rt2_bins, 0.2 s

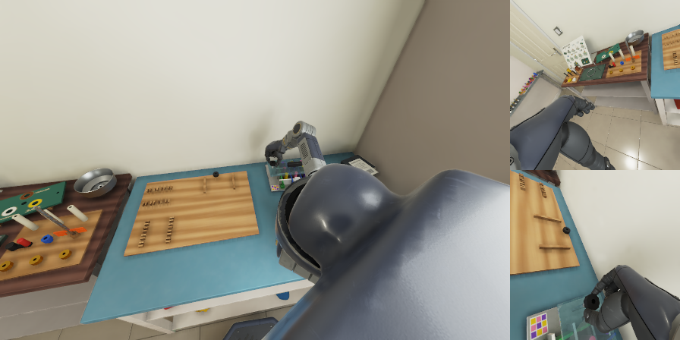R 420 -635 106, 0 0 -100, 100 0 0, 13, tips 16 27 124, 15 66 125, 7 45 63, -10 43 56, -22 42 51. L 354 393 374, 0 0 -100, -100 0 0, 96, tips 15 12 123, 21 -106 124, 4 -106 125, -13 -107 122, -28 -104 102. Base. Head -52 44. Camera 83 -65 693, 44 -57 -70, -79 -62 0

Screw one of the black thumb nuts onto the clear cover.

0 128 128 126 128 128 128 255 127 128 128 128 128 128 128 128 128 128 128 128 128 128 128 128 128 128 128 128 128 0 128 128 128 128 128 128 128 128 128 128 128 128 128 128 128 128 128 128 128 128
